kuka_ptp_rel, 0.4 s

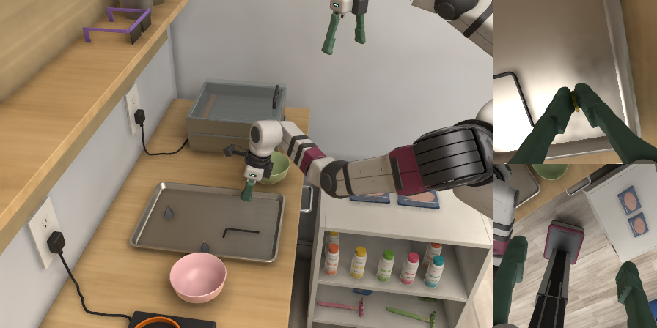R joints 115 7 5 -157 115 -160, 527 8 1336, 0 0 -100, 0 -100 0, 100. L joints 46 6 51 -2 -89 53, 575 274 941, 14 18 -97, 71 -70 -3, 2. Torso joints 884. Camera -243 862 1798, 65 -47 -60, -59 -81 0

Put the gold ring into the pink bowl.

R: PTP_REL {A1 0.70, A2 -0.11, A3 -1.29, A4 0.00, A5 -0.60, A6 -0.19}
L: PTP_REL {A1 -4.27, A2 7.81, A3 6.62, A4 8.64, A5 -4.79, A6 -10.49}
L: GRIP(0.4)
